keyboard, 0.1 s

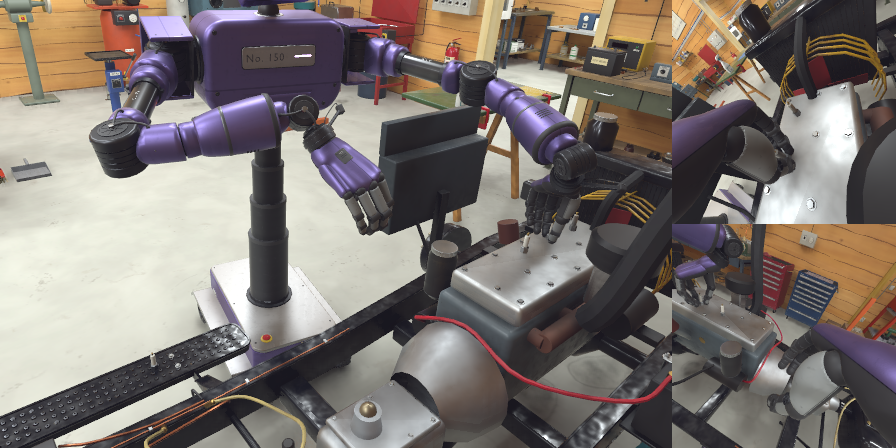R 122 658 1290, 24 95 19, 69 -3 -72, 66, tips 26 36 218, 37 128 220, 7 128 219, -22 129 212, -48 132 191. L 737 778 1441, -1 100 0, -29 0 -96, 9, tips 25 -64 217, 37 -97 219, 6 -102 220, -22 -94 213, -48 -98 191. Camera 1677, 2 47 88, 100 -5 0

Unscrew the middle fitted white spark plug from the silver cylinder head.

L> x9
